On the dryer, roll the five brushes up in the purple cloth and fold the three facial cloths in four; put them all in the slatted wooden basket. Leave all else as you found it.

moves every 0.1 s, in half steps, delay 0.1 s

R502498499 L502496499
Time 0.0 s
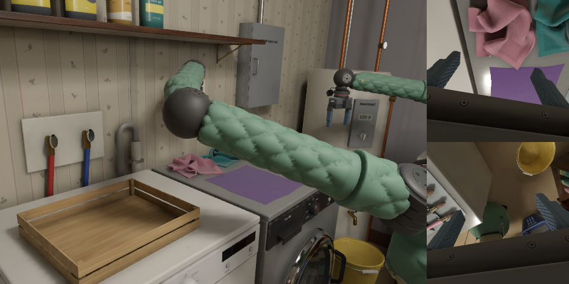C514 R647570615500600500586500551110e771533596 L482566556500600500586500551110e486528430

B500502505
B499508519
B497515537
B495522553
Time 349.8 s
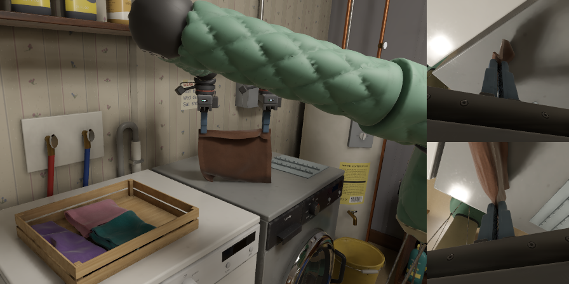C514 R547558519500600500498500600004e643502600 L494559516500600501497499600004e479482390

R533480465 L533476465499498499500
R532480467500498500500 L532478467
R533478468 L532476469
R532478469e499492499 L532476469
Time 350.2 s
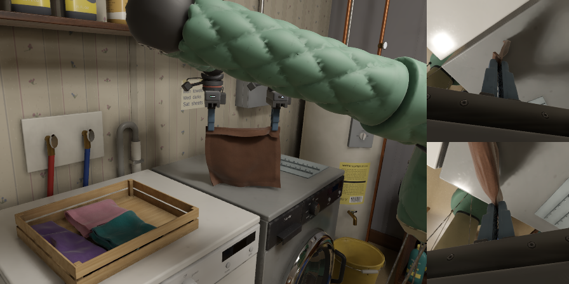C514 R553554512500600501496499600004e643499600 L500555509500600500496500600004e480480384

R534478469e500486497 L532476469500498500500
R534478469499498499500 L532476469
R528484477 L525480477e503494494
R514490488 L514486488
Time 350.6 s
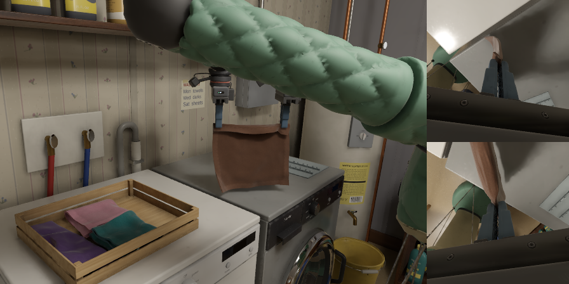C514 R560550505500600500495500600004e643496599 L506551503500600501495499600004e481478379

L507496498
hold
hold
hold
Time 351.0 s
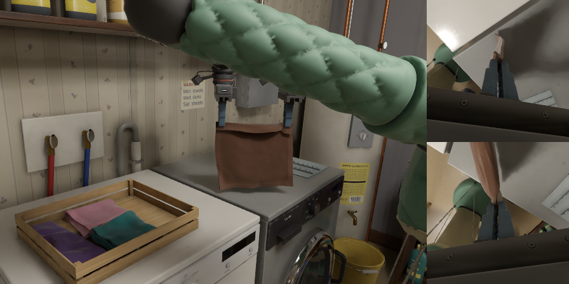C514 R560550505501600500495500600004e643496599 L507551502501600500495500600004e481478379

R507496498
R508496500 L506494500
L507494501
hold
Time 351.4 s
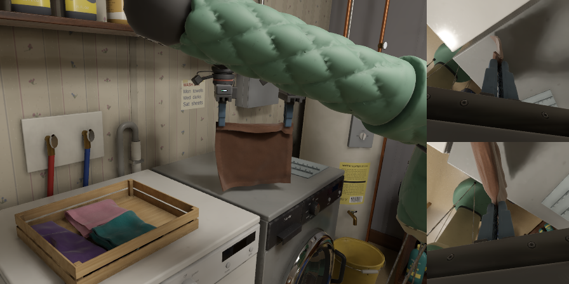C514 R561550505501600500495500600004e643496599 L507550502501600501495500600004e481478379

hold
hold
hold
hold
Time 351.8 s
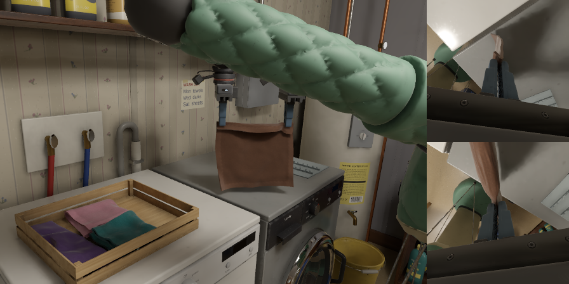C514 R561550505501600500495500600004e643496599 L508550502501600500495500600004e481478379

hold
hold
hold
hold
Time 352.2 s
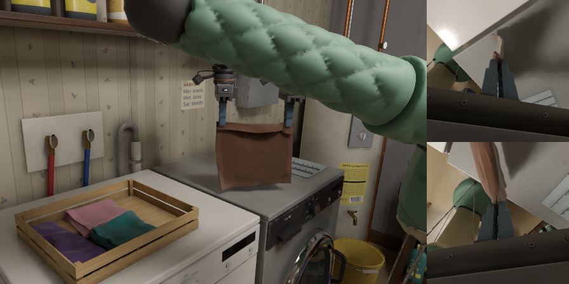C514 R561550505501600500495500600004e643496599 L508550502501600500495500600004e481478379

hold
hold
hold
hold
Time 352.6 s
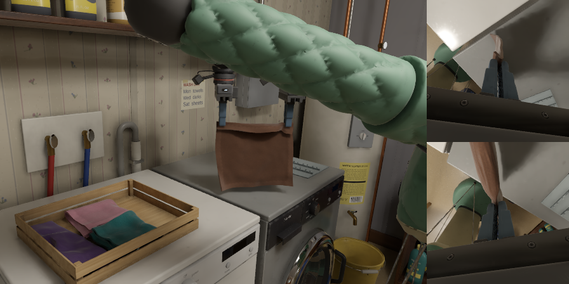C514 R561550505501600500495500600004e643496599 L508550502501600500495500600004e481478379

hold
hold
hold
hold
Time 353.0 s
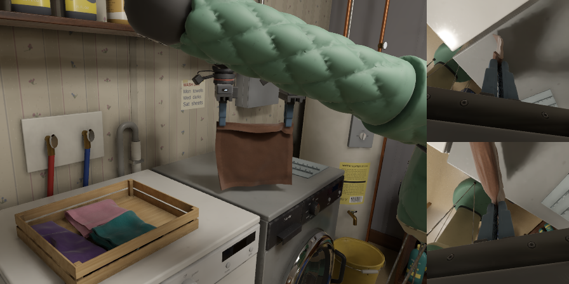C514 R561550505501600500495500600004e643496599 L508550502501600500495500600004e481478379

hold
hold
hold
hold
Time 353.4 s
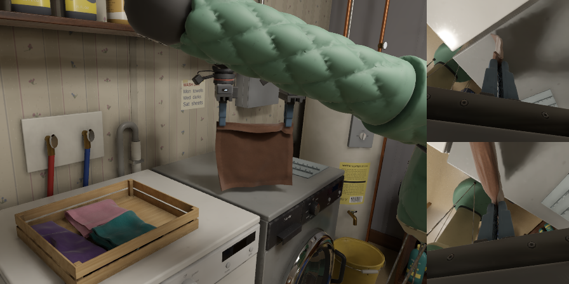C514 R561550505501600500495500600004e643496599 L508550502501600500495500600004e481478379

hold
hold
hold
hold
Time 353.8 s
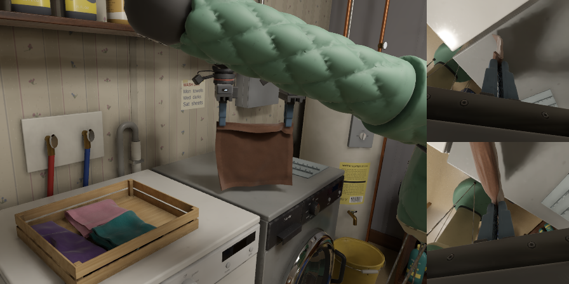C514 R561550505501600500495500600004e643496599 L508550502501600500495500600004e481478379

hold
R503500520500500503500 L502500521
R503504538 L500502541500498503500
R503508552 L499506554
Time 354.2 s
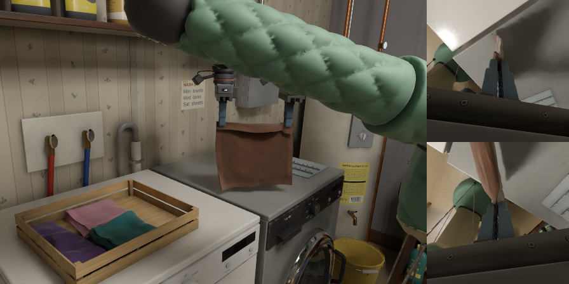C514 R561550507500600500496500600004e646497601 L507550504501600501495499600004e481477384

R502512551500498500500 L500508552
R500514547 L500512547
R500516541 L498514542e500508558
R500520541 L500518541e502508559
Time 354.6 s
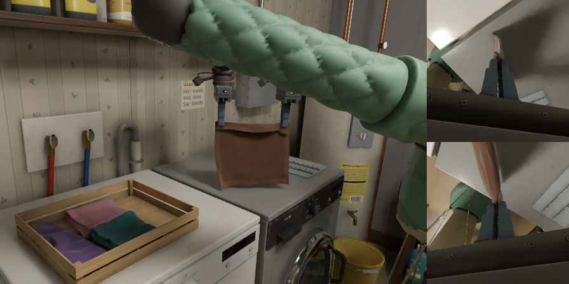C514 R560553517500600500495500600004e653501604 L507553515500600500495500600004e481478393

R501522540 L500522541
R503524541 L500526541
R501524540 L500526538
R500526538e520520508 L501526537
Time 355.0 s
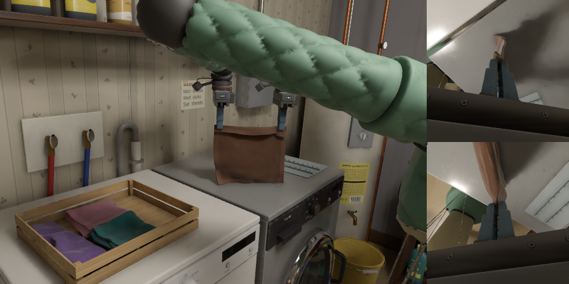C514 R560558526500600500495500600004e658505606 L506558524500600500495500600004e481480402

R501526537 L500526535
R501526534 L500526535
R501528531 L501526534
R500530533 L501528531e503520549
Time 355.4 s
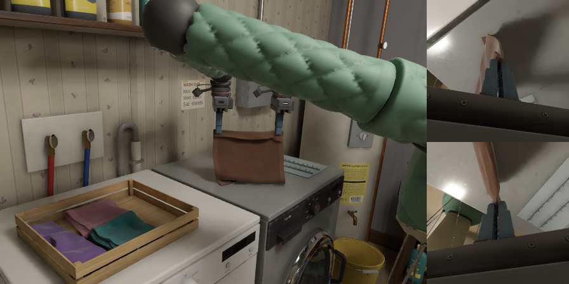C514 R560564533500600500495500600004e662508607 L506564531500600500495500600004e481483410

R500530533 L498530531e504520551
R501528531 L499530530
R501530531 L501530531
R501530531 L501528531
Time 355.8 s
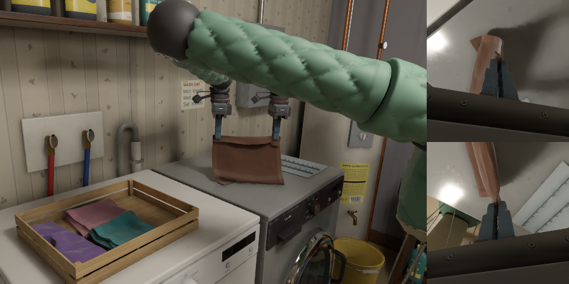C514 R559571541499600500495500600004e666512608 L506571538500600500495500600004e482486418

R499528530 L498528531
R499526530 L499528530
R499528530 L497526530
R499528530 L499526530
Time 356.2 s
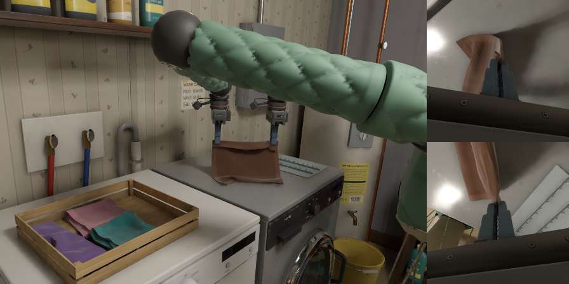C514 R559577547500600500495500600004e669515609 L505578545500600500495500600004e483490425

R499528530 L499528530e510526548
R499526530 L499528530e511526549
R499528530 L498528531e511530549
R499526530e503514500 L498528528e511530549
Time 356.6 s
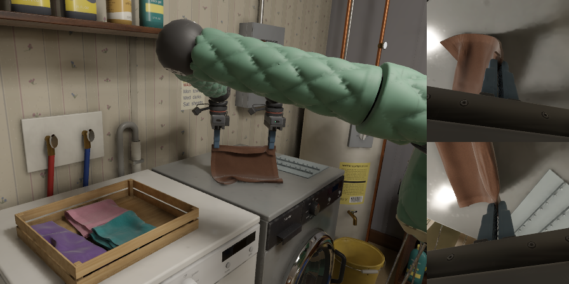C514 R559584554500600500495500600004e672519610 L505584552500600500495500600004e485493432

R499526530e501512501 L498526528e510532542
R499526530 L498526528e511536546
R499526527 L497526527e511536544
R499514516 L500516517
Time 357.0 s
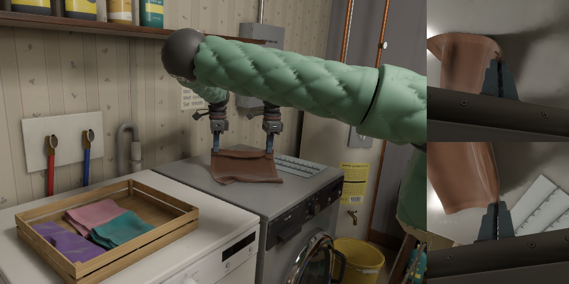C514 R558590561500600500495500600004e674521610 L505590558500600500495500600004e486497439

R499502504
hold
R501496496 L498496496500500500500
hold
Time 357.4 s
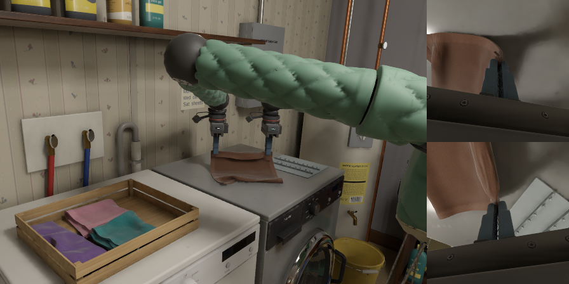C514 R558592562499600500495500600004e675521610 L505592560499600500495500600004e486498439

hold
L500496497
hold
R498496496 L497496494
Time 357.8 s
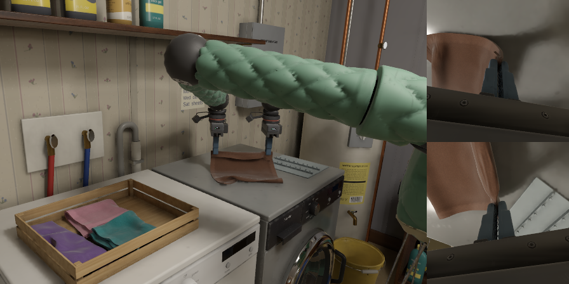C514 R558592563499600500495500600004e675521610 L505592560500600500495500600004e487498439

R496496496
L497496494
hold
hold
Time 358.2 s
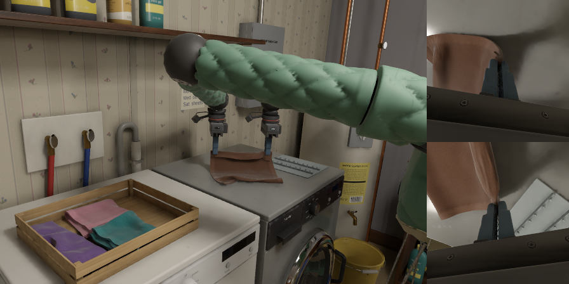C514 R558592562499600500495500600004e674521610 L504592560500600500495500600004e486498439

hold
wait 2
R500494508500504500500 L499496510
R501492523500506500500 L499494524
R501492531500508500500 L501492531
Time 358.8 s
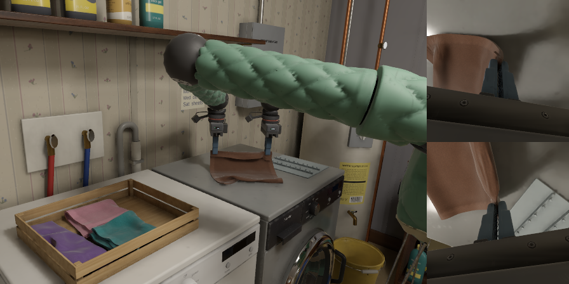C514 R558591564499600500497500600004e675521610 L504591561500600500495500600004e487498441

R501492528501508499500 L501490531
R501490528501508499500 L499490530
R499488527501508499500 L499490527
R501490528500508500500 L501492528
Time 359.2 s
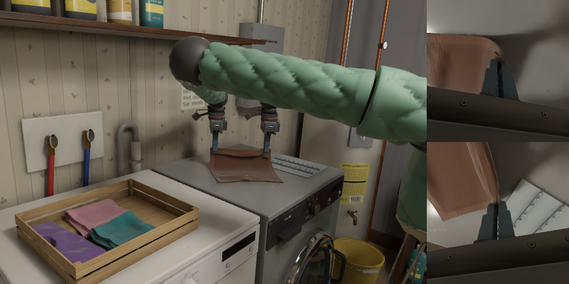C514 R558590571500600500503500600004e677521610 L504590568500600500495500600004e490499447

R501492525501508501500 L499492527
R502494516 L500494517
R502494504 Le511510524
hold
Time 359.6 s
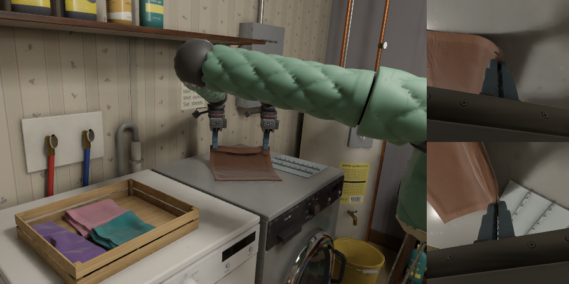C514 R558589575499600500507500600004e679520610 L504589573500600500495500600004e491500450

R500496497
hold
hold
R507498490 L505498486
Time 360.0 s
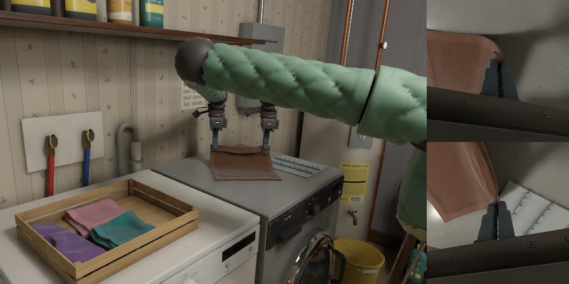C514 R558589575499600500507500600004e679520610 L504589573500600500495500600004e491499450

R514498480500498497500 L510496471
R515496473500496497500 L512496464
R512496470 L510496463
R512496470500496500500 L509498462
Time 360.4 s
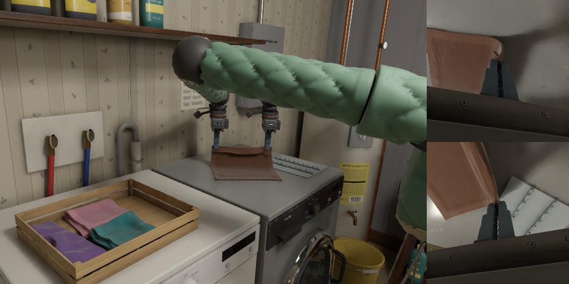C514 R560589572500600500505500600004e679520610 L506589568500600500495500600004e489498445

R509498470500496500500 L509496462e492504485
R507500466500494500500 L507498460e492504485
R507504460 L504500457e489508479
R506506456500494500500 L502506455e488512478
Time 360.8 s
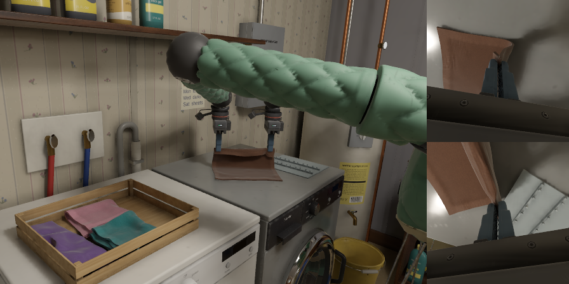C514 R561590566500600500502500600004e678521610 L508590560500600500495500600004e487497439

R503508453500494500500 L500510453e489510479
R500512453501494499500 L502512455e489512479
R500514456500496497500 L500514456e490516482
R502516458499496499500 L500516459e490518482
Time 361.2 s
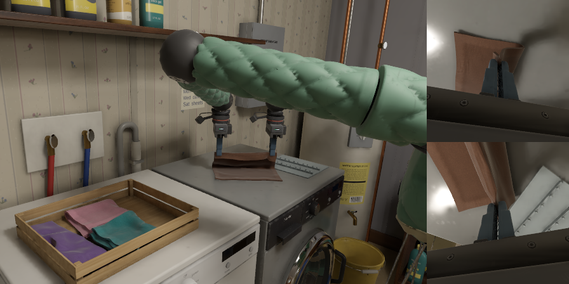C514 R562592557500600501498499600004e674522610 L508592552500600500495500600004e484497432

R503518462 L500518462e493516487
R503520465500498500500 L500520465e493518487
R502520466 L502520466e493522490
R502522469500498500500 L501522470e494520495
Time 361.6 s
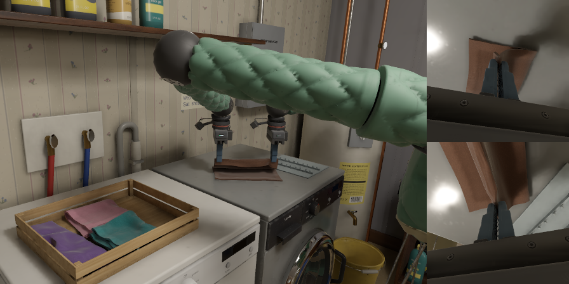C514 R562596550501600500497500600004e671525609 L508596545500600500495500600004e482498427

R502522474 L501522476e496520499
R502520483500498500500 L501520482e497522503
R501518487 L502516486e499518504
R501516490 L501514490
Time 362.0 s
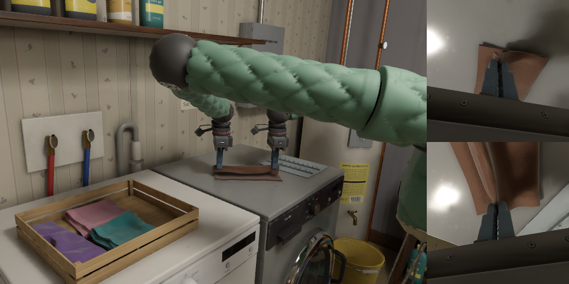C514 R562601545500600500496500600004e669527609 L508601540500600500495500600004e481500425

R503514491 L501512493
R501512496 L500512494
R501510499 L500512497
R500510500 L500510500
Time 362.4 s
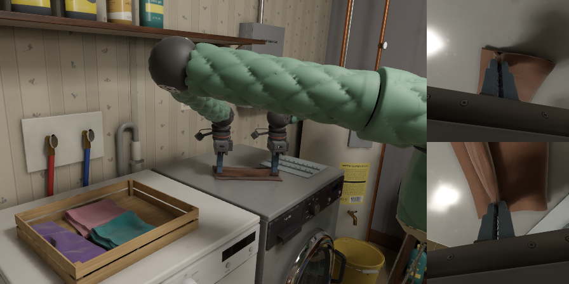C514 R562605544500600500496500600004e668529609 L508604539500600500495500600004e481501425

R501508501e491506497 L501508501
Re493502499 L500504500
hold
hold
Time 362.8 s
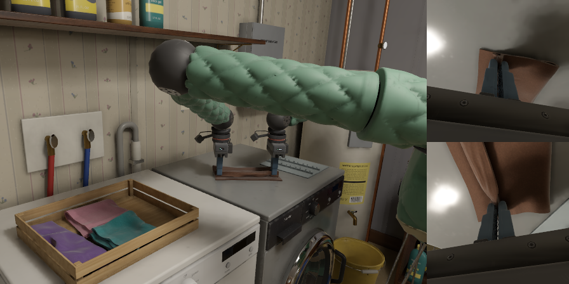C514 R562606545500600500496500600004e668529609 L508607540500600500495500600004e481503425

hold
hold
R503502497 L500502500
R503506494 L501504501
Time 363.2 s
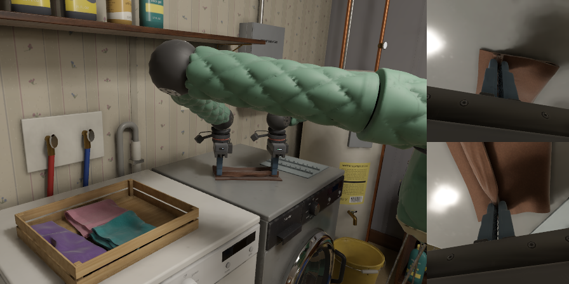C514 R562607545500600500496500600004e668529609 L508607540500600500495500600004e481503425

R504506493501498501500 L501504499
R504504493501498501510 L500502497499500499510
R503502491500498500504 L500500497499500499504
R503502491499500499510 L500500494500500500507
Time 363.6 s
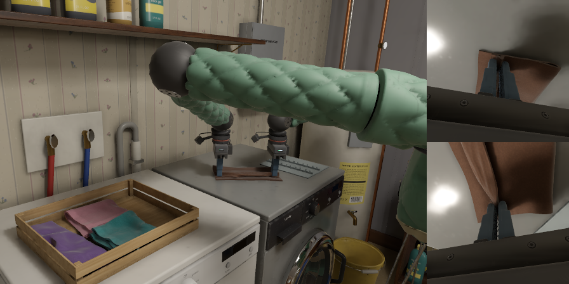C514 R563608544500600500495500600010e668530609 L509608540501600499495501600014e481504426

R503500491 L501498493
R501500490501500499507 L500498492500500500506
R501500490 L501498490
R501498490500500500505 L501500490500500500519
